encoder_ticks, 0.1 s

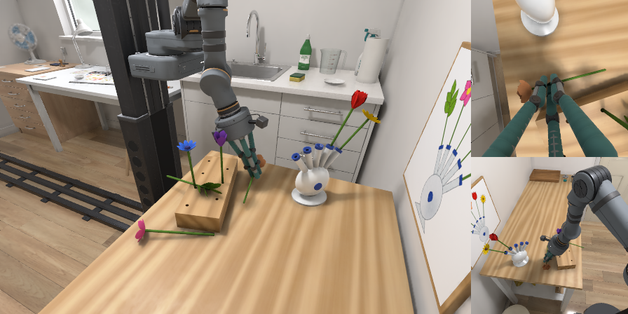R joints 14 32 58 119 116 26 -29, 542 -246 41, 39 5 -92, 53 -83 18, 10. Torso joints 846. Base. Camera 733 -818 464, -35 78 -52, 91 41 0
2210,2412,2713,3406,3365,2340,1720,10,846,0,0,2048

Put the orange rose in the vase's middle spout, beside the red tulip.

2299,2292,2619,3458,3226,2363,1921,8,846,0,0,2048
